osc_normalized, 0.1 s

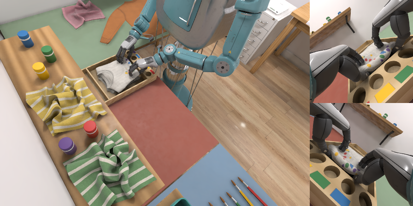R 349 -108 55, 38 23 -90, 89 18 43, 37, tips 15 21 124, 21 73 125, 4 73 125. L 347 -3 54, 39 -21 -90, -89 16 -43, 36, tips 15 -22 124, 21 -73 125, 4 -73 125. Base. Camera 739 548 866, -39 -35 -85, -80 59 11

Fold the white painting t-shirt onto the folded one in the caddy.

[-0.006, 0.000, 0.001, 0.000, 0.000, 0.000, 0.17, 0.000, 0.000, 0.000, 0.000, 0.000, 0.000, 0.000, 0.000, 0.000, -0.004, 0.002, -0.001, 0.000, 0.000, 0.000, 0.17, 0.000, 0.000, 0.000, 0.000, 0.000, 0.000, 0.000, 0.000, 0.000, 0.000, 0.000, 0.000]
